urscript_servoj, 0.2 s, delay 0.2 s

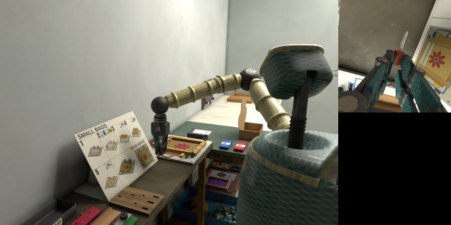R joints 127 32 60 106 -61 -75 -47, 695 -72 77, -1 0 -100, 95 32 -1, 14. Torso joints 462. Camera -181 784 595, 67 -70 -25, -72 -69 -1
servoj([2.2214, 0.5548, 1.0475, 1.8446, -1.0648, -1.3164, -0.8186])
rq_move(222)
set_torso([0.462])

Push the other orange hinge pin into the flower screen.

servoj([2.2208, 0.6704, 1.0053, 1.7865, -1.1020, -1.3703, -0.9725])
rq_move(255)
